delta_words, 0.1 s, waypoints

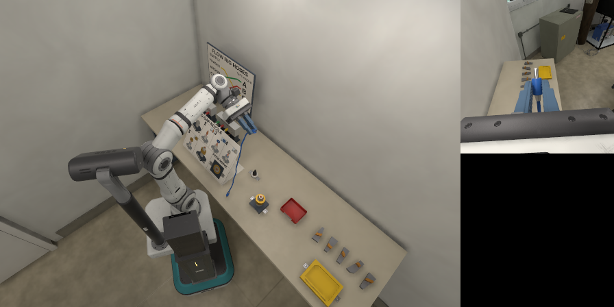R 92 729 625, 61 45 -65, -73 0 -69, 14. Base. Camera 2195, 1 82 57, 100 -1 0

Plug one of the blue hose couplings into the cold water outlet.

R right 16 up 34 away 13 close 14 B500500500
